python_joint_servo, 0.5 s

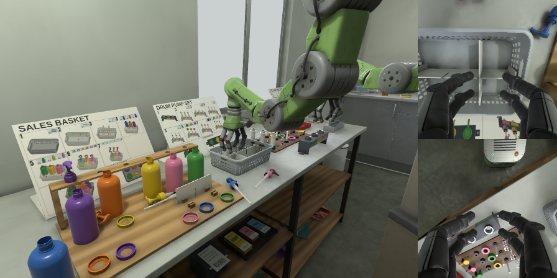R joints -1 -10 81 36 129 137 39, 528 -193 1038, 0 0 -100, 0 100 0, 41, tips 18 -29 147, 18 28 147, -18 28 147, -18 -28 147. L joints 7 6 30 68 133 130 66, 537 249 931, 2 0 -100, -49 87 -1, 49, tips 19 34 146, 18 -32 146, -18 -32 147, -18 32 147. Torso joints 835. Base. Camera -348 569 1276, 92 -22 -31, -23 -97 0
right.servo_j([-0.011, -0.167, 1.415, 0.621, 2.244, 2.383, 0.684])
right.gripper.move(0.041)
right.move_thumb(0.018, -0.029, 0.147)
right.move_index(0.018, 0.028, 0.147)
right.move_middle(-0.018, 0.028, 0.147)
right.move_ring(-0.018, -0.028, 0.147)
left.servo_j([0.114, 0.106, 0.532, 1.192, 2.324, 2.267, 1.153])
left.gripper.move(0.049)
left.move_thumb(0.019, 0.034, 0.146)
left.move_index(0.018, -0.032, 0.146)
left.move_middle(-0.018, -0.032, 0.147)
left.move_ring(-0.018, 0.032, 0.147)
torso.move(0.835)
base.move(0.000, 0.000, 0.000)

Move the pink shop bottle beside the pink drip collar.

right.servo_j([-0.011, -0.165, 1.414, 0.620, 2.244, 2.382, 0.684])
left.servo_j([0.333, -0.094, 0.804, 1.298, 2.165, 2.499, 0.702])
left.gripper.move(0.058)
left.move_thumb(0.019, 0.037, 0.146)
left.move_index(0.018, -0.037, 0.146)
left.move_middle(-0.018, -0.037, 0.146)
left.move_ring(-0.018, 0.037, 0.146)
